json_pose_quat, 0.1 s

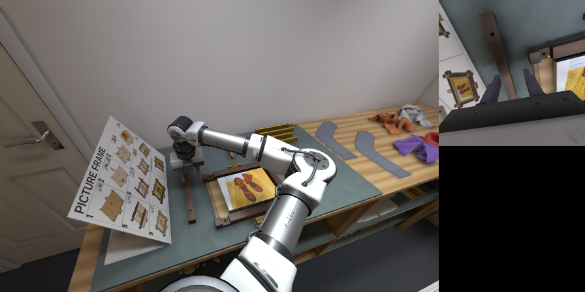R 683 -40 925, 0 -1 -100, -4 -100 1, 48. Base. Camera 252 -25 1426, 74 -23 -64, -30 -96 0
{"arm": {"position": [0.683, -0.040, 0.925], "rotation": [0.005, 1.000, -0.019, 0.000], "gripper": 0.048}, "base": [0.000, 0.000, 0.000]}

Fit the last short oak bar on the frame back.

{"arm": {"position": [0.688, -0.019, 0.926], "rotation": [0.001, 1.000, -0.020, -0.002]}}
